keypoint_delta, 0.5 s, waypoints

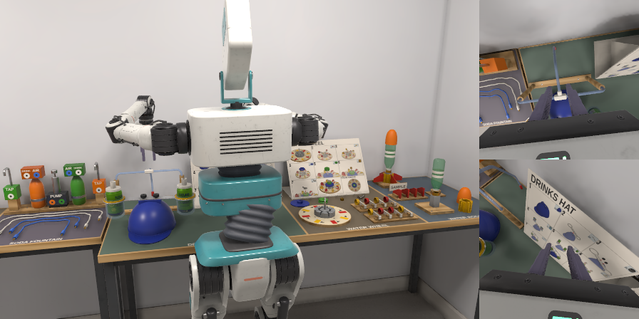R -26 437 1779, -29 91 31, 73 0 69, 42. L -428 444 1731, 0 100 0, 98 0 18, 36. Base. Camera 693, 0 26 97, 100 1 0

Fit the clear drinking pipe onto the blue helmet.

R500500500 L498553497500501500500501499 B500500500
